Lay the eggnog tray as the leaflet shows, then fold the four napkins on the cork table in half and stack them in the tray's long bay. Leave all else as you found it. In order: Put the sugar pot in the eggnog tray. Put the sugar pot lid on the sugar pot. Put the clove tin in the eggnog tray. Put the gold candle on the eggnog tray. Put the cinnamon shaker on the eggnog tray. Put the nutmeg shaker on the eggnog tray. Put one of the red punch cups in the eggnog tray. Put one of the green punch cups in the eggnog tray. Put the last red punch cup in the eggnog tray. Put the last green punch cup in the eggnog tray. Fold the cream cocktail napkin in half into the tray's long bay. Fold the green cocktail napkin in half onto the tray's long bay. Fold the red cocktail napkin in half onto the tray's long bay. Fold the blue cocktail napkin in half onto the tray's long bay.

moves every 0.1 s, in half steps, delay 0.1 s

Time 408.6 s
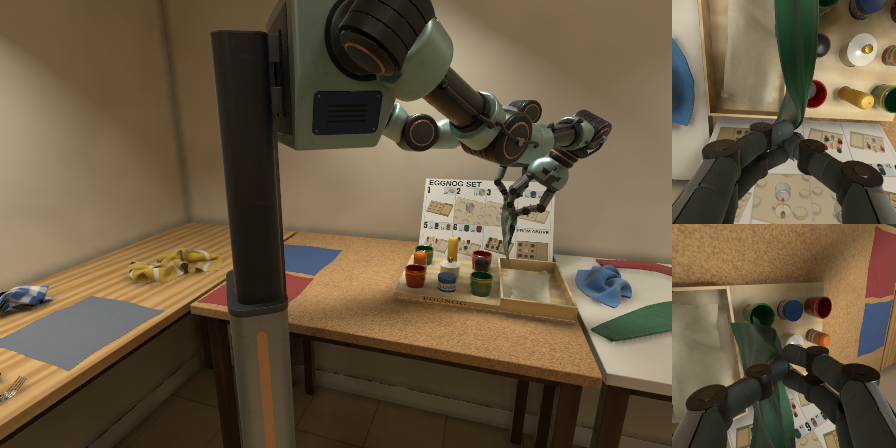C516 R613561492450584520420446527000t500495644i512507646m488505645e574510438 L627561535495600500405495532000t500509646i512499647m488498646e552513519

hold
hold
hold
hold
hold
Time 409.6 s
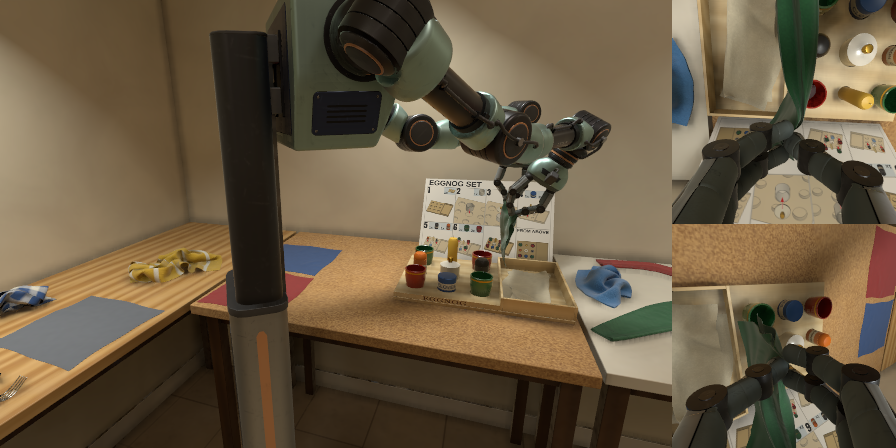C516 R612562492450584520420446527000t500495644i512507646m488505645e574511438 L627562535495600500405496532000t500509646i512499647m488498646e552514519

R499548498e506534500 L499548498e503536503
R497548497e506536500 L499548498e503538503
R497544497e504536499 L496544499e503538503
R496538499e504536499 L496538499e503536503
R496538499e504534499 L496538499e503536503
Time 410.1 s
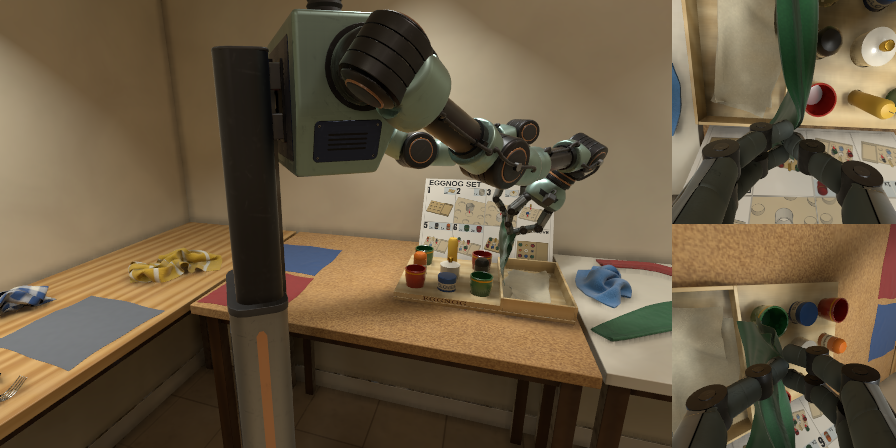C516 R613575492450584520421446527000t500495644i512507646m488505645e574522438 L627575535495600500405495532000t500509646i512499647m488498646e552525519

R497540497e504534499 L496540499e503534503
R497538497e504534499 L496538499e503534503
R497538497e504534499 L499538498e504534501
R496536499e504534499 L499536498e504534501
R497534497e504536501 L497532497e504534501
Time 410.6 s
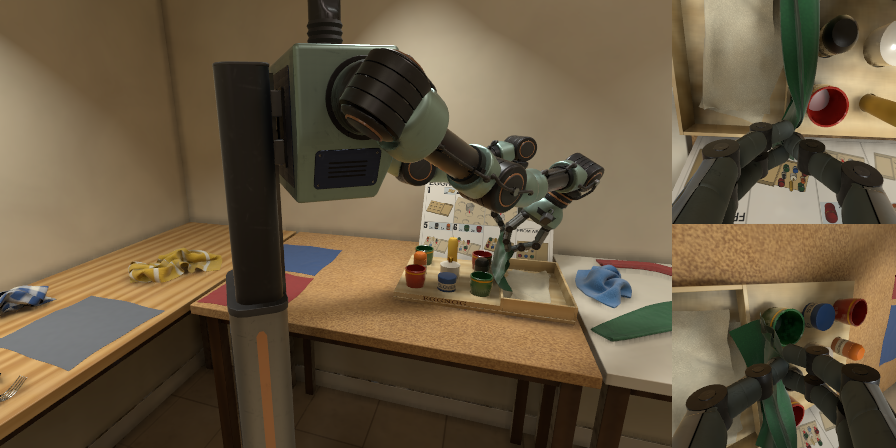C516 R612586492450584520420446527000t500495644i512507646m488505645e574533438 L627586535495600500405495532000t500509646i512500647m488498646e552536519

R497524497e504534501 L496522499e506532501
L498508500
hold
hold
hold
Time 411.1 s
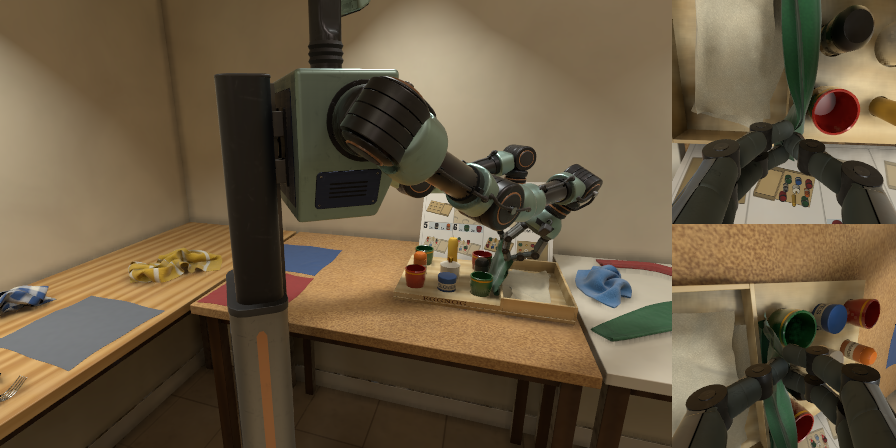C516 R613591492450584520420446527000t500495644i512507646m488505645e574540438 L627591535495600500405495532000t500509646i512500647m488498646e552543519

hold
R501502496500500498500 L501502496500500498500
R506504493500500494500 L508504494501500496500
R510506492498502491500 L511506490500500494500
R515506491498502491500 L515504491500500492500
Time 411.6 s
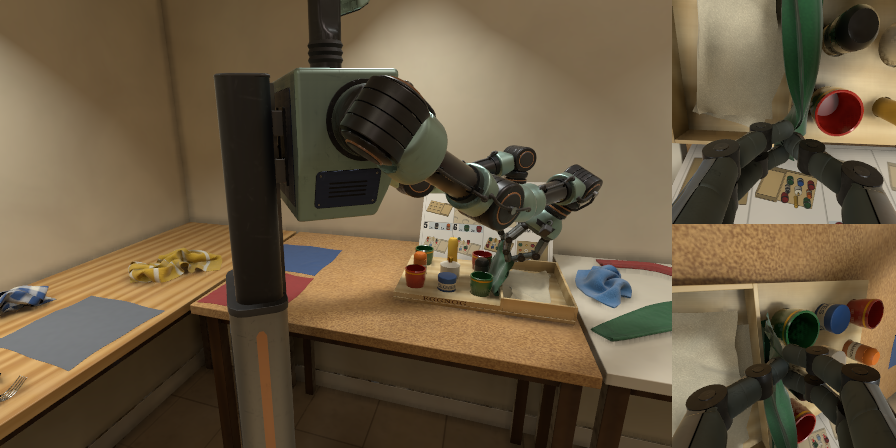C516 R613592491451585520419448527000t500495644i512507646m488505645e573541438 L628592535497600501405496532000t500509646i512500647m488498646e552543518

R517506490499502489500 L517508490500500490500
R517508490499500487500 L519508490502502490500
R517510490499500487500 L517510490502502490500
R517510490499502487500 L517508490500500490500
R516510492499502489500 L516510492500500492500
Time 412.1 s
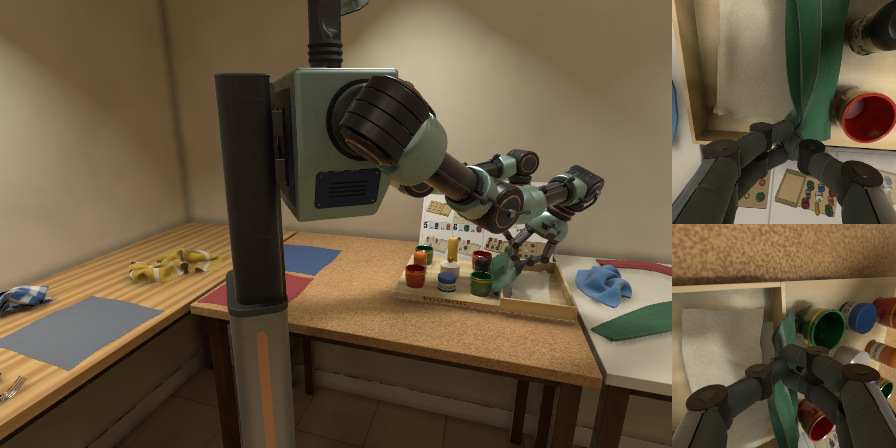C516 R619595489460590519415456529000t500495644i512507646m488505645e573542437 L634595533505600502406504533000t500509646i512499647m488498646e552543517

R516512492499500489500 L516510492500500490500
R517510490500500490500m500496499 L516512492500500490500
R515512489500502490500 L516514492500500490500
R515512491499502487500 L516512492500500490500
R515512491499500487500 L515512489500500492500
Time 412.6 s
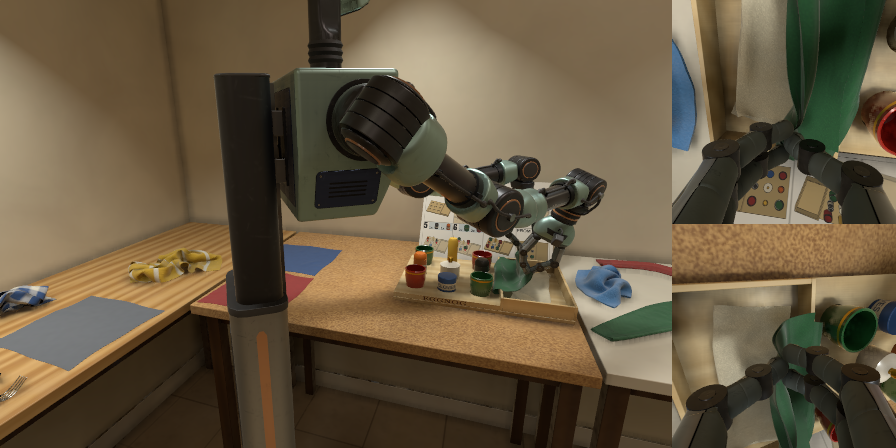C516 R624598487469593519412465530000t500495644i512507646m488505645e573544436 L639598531513599502406512533000t500509646i512499647m488498646e552543516

R515512491499500489500 L515512491500500492500
R515514491499502489500i500496498 L514514493502500490500
R515516491499502489500 L514516493502500490500
R515516491499500489500 L514516493500500492500
R513514491499500489500 L514514493500500492500
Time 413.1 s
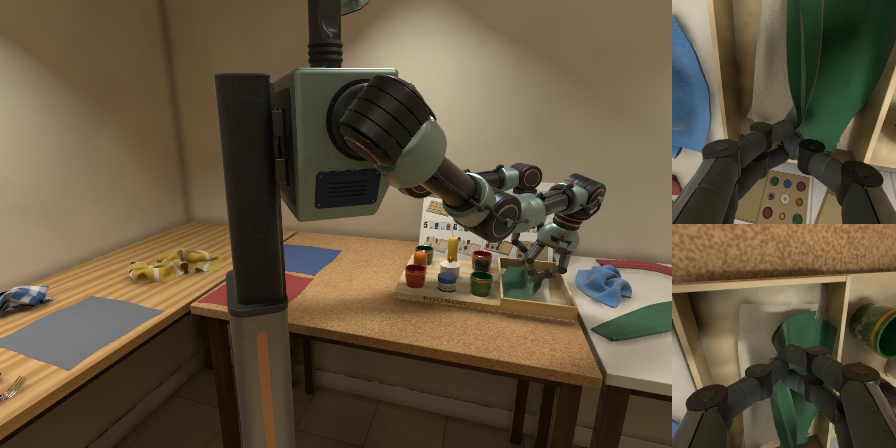C516 R629603485479596518409474532000t500495644i512507645m488505646e572546435 L644603529521598503408519533000t500509646i512499647m488498646e553543515

R512516493500500490500 L512514495500500492500
R510516492500500492500 L510514494500500492500
R508514494500502492500 L509512496502500492500
R507510496500502494500 L505512495501500494500
R505508495500500494500t500505498 L505510495
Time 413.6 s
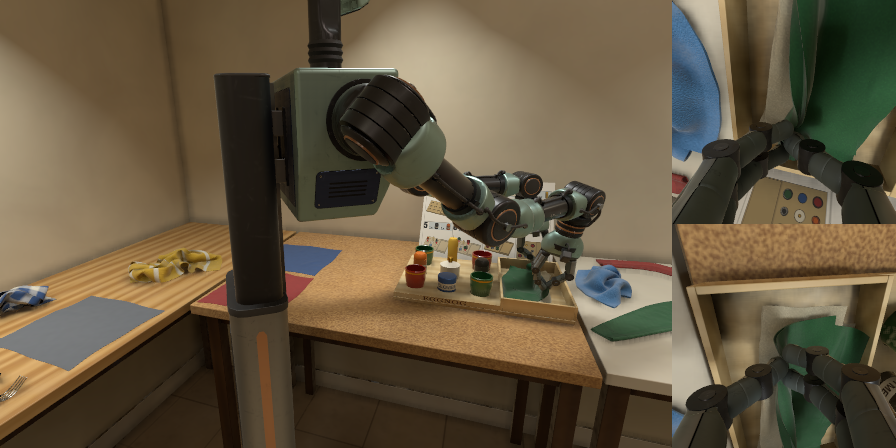C516 R633607484488598518407482532000t500495644i512507645m488505646e571548434 L649607528528596503409526533000t500509646i512499647m488498646e553542515

R505506495 L503506497501500496500
R501504496499500496500 L501502496
R499500498 L497502497
hold
hold
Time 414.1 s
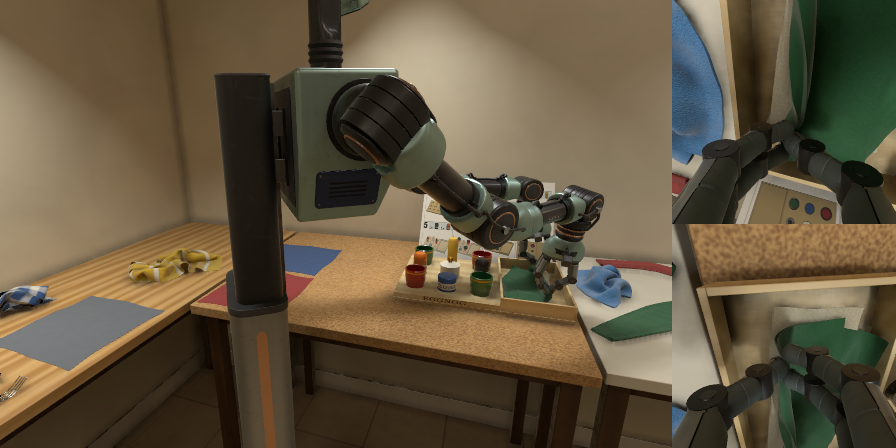C516 R635610483491598517406486532000t500495644i512507645m488505646e570549434 L651610527530595503410528533000t500509646i512499647m488498646e554540515

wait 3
R498496500 L494496499
hold
hold
R496498499
hold
L494496499
R500494498 L494494499
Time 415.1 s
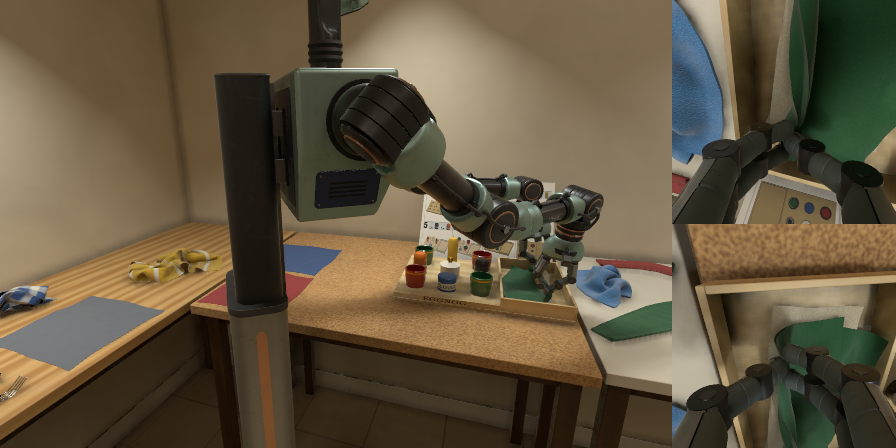C516 R635609483491598517406486532000t500495644i512507645m488505646e570548434 L650610527530595503410528533000t500509646i512499647m488498646e554541515

R503490495 L495494497
R506488493498500500500 L497494495
R508486494 L496494493
R508484492499500498500 L496490493
R509484490499500498500 L496490493
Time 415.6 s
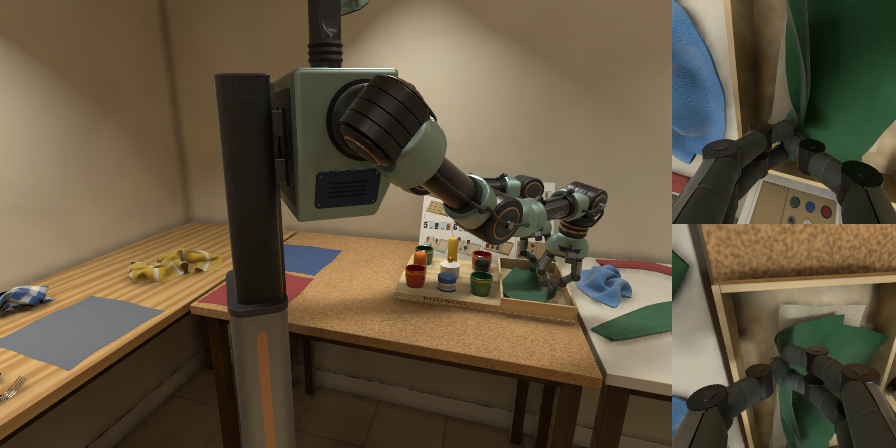C516 R637607482492598516406487533000t500495644i512507645m488505646e572547434 L650609526530595503410528533000t500509646i512499647m488498646e554541514

R511484490497500497500 L495490495
R513484491497500495500 L497492495
R511486490498500493500 L497492495500500502500
R509490490498502493500 L497492495
R508490492498502493500 L495492495
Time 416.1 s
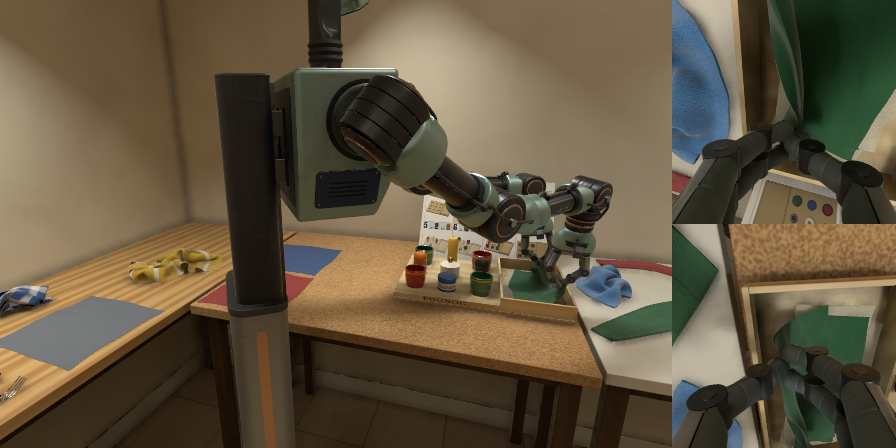C516 R641604480496599513406491533000t500495644i512507645m488505646e573545434 L651607525530595503410527533000t500509646i512499647m488498646e554541513

R508492494498500493500 L495492495
R505492495
R501494496499500496500 L497494497
R499496496
hold
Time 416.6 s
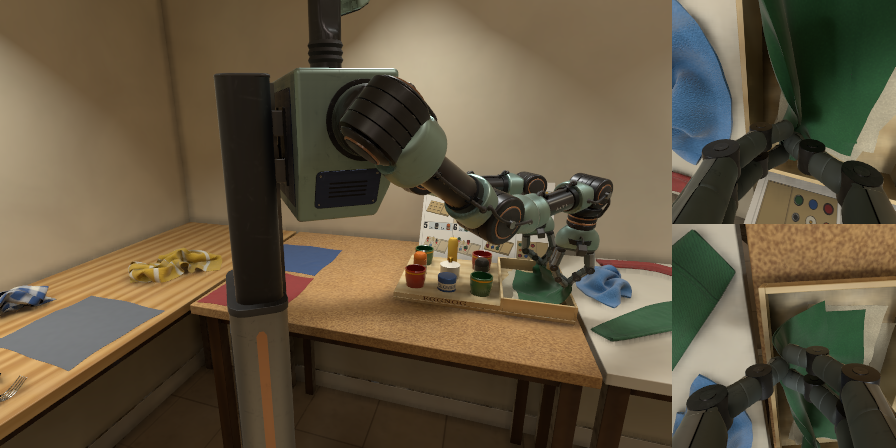C516 R643603479500599512406496533000t500495644i512507645m488505646e572546434 L651606524529596503409527533000t500509646i512499647m488498646e554541513

R499496498
hold
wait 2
R494496500500500502500 L492492500
R489492501501500504500 L489488501500500502500
R483488504503500505500 L487484503499502504500
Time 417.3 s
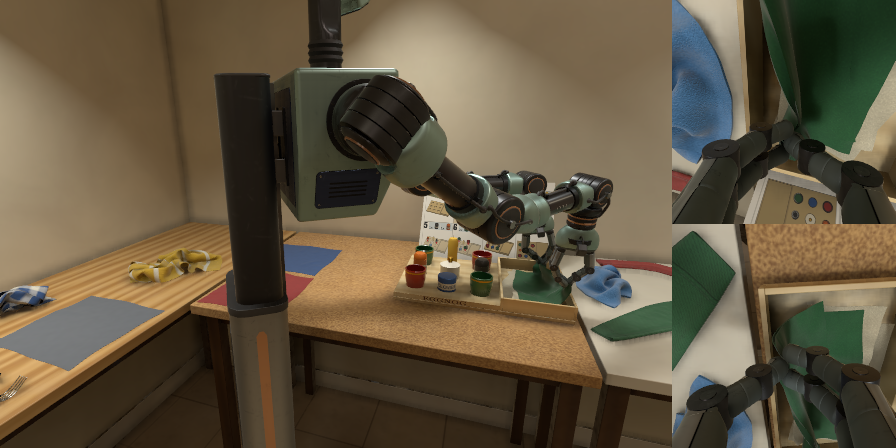C516 R643602479499599512406495533000t500495644i512507645m488505646e572546434 L650605524529596503409527533000t500509646i512499647m488498646e554541513

R480486505502500507500 L484480504499500504500
R478484507502498509500 L483478504499500506500
R478484507501498511500 L483476504500500506500
R478484507503500511500 L484474506500500506500
R476484506503500511500 L483476504499500506500
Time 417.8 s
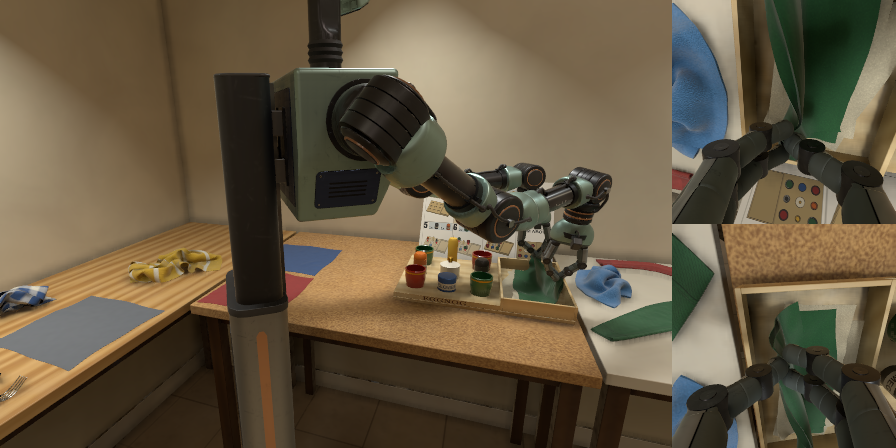C516 R638599481492599514406487533000t500495644i512507645m488505646e572546434 L647600525525597503408522533000t500509646i512499647m488498646e553543513

R476486506502500509500 L482476506499500506500
R475486508502500509500 L480480505500500508500
R475488508503498511500 L480480505500500508500
R476492506503498511500 L478482507500500508500
R474494506501500511500 L475488508500500510500
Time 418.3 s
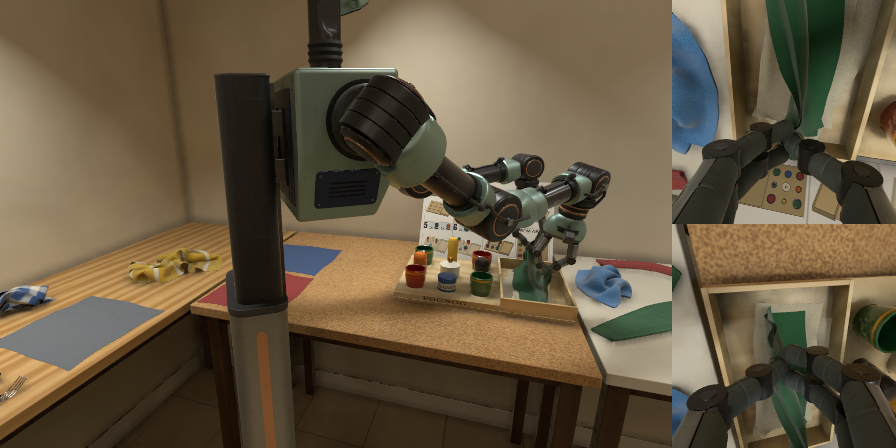C516 R632596483482597516408478531000t500495644i512507645m488505646e572545435 L642595527518598502407517533000t500509646i512499647m488498646e553543514

R473496508501500511500 L473490508500500510500
R473496510503500513500 L475490508500500510500
R473496510503500513500 L473494510500500510500
R473496508501498511500 L473494510500500510500
R473498508501498511500 L473494508500500510500
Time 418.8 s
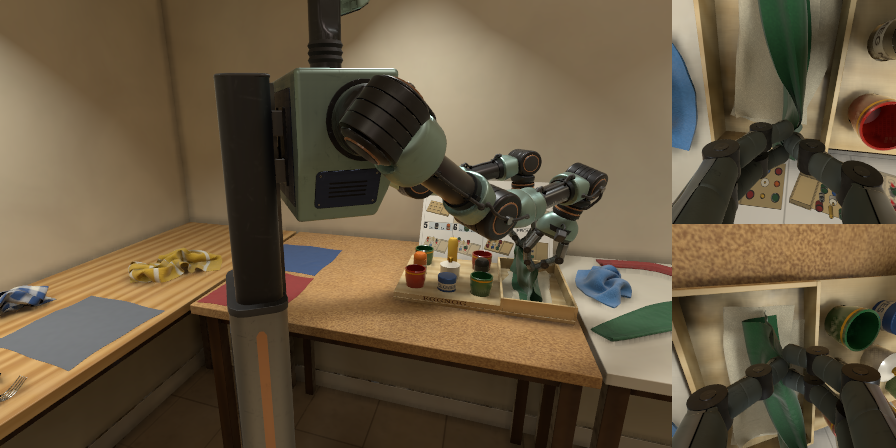C516 R625595486471594518411467531000t500495644i512507645m488505646e572545436 L636594530509600501406508533000t500509646i512499647m488498646e552544515

R476500506502500509500 L478494507500500510500
R478500507502500507500 L478496507500500508500
R483504504502500507500 L480498505500500506500
R485506502 L484502504
R490506500 L489504501500500502500
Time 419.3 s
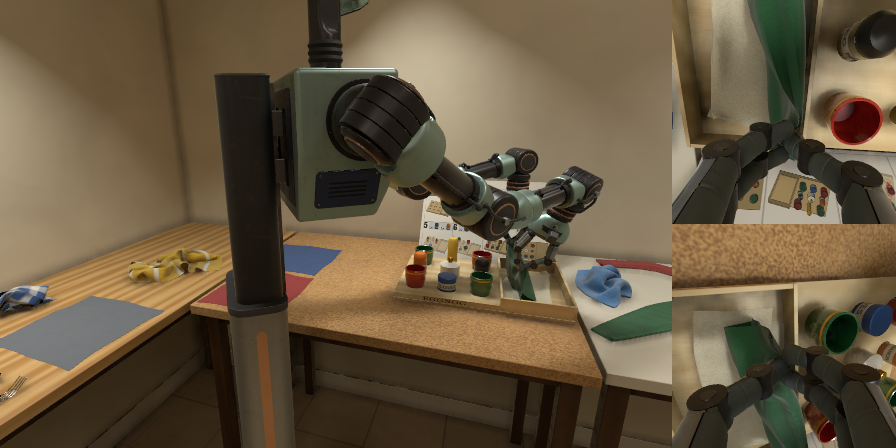C516 R620596488465591519413460530000t500495644i512507645m488505646e571545436 L630593532501600501406501533000t500509645i512499647m488498646e552544516

R494506500500500502500 L494504500500500502500
L496502499
R499500498
hold
hold
hold
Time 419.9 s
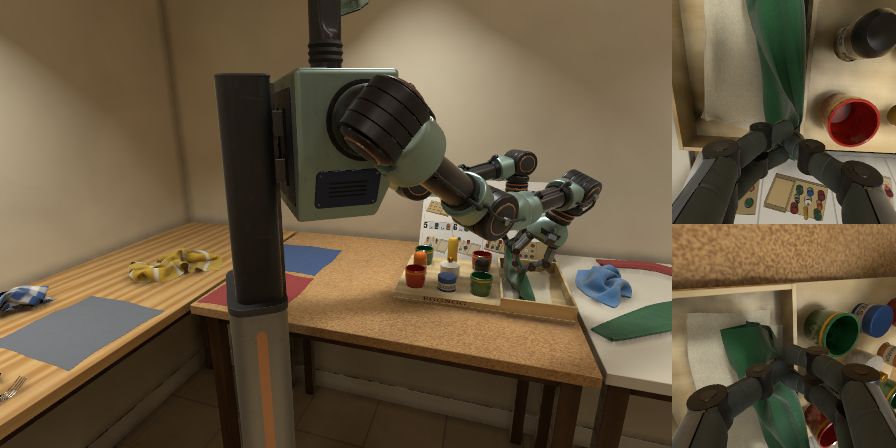C516 R619598488464591519414459530000t500495644i512507645m488505646e571545436 L630594532500600501406500533000t500509645i512499647m488498646e551545517

hold
L498498500
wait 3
R494494499 L498494500
R494490499502500500500 L496492499
R494488500501500502500 L496490499501500502500
R492488500 L496488499
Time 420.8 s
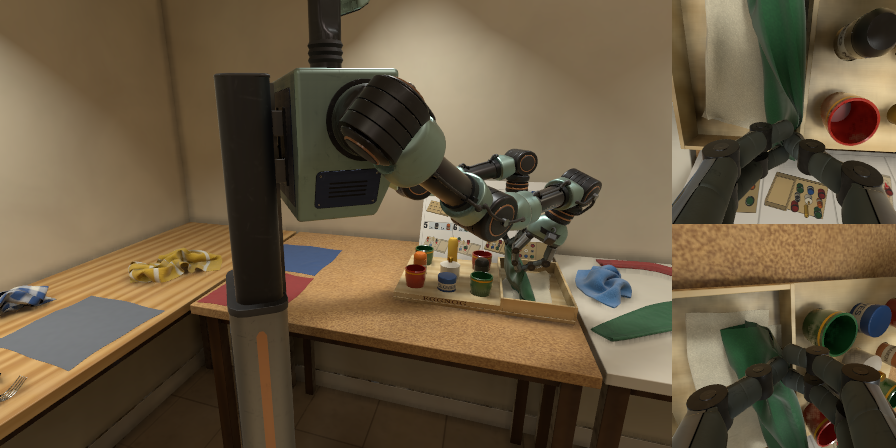C516 R619597488463591520414459530000t500495644i512507645m488505646e571546437 L630594532500600501406500533000t500509645i512499647m488498646e551545517

R492486500501500502500 L496488499
R494488499 L494490499
R496490499501500502500 L494492499
R494492499 L496492499500500502500
hold
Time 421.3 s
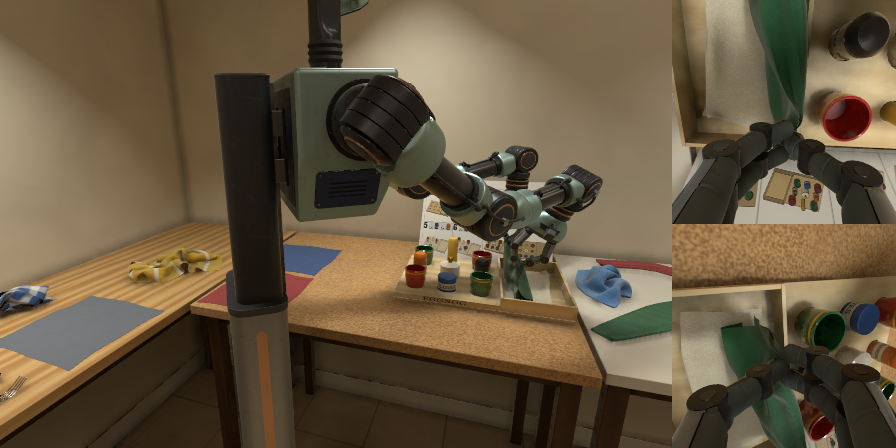C516 R617594489461590521415457529000t500495644i512507645m488505646e571545437 L629592533499600502406499533000t500509645i512499647m488498646e552544517

hold
hold
hold
hold
hold
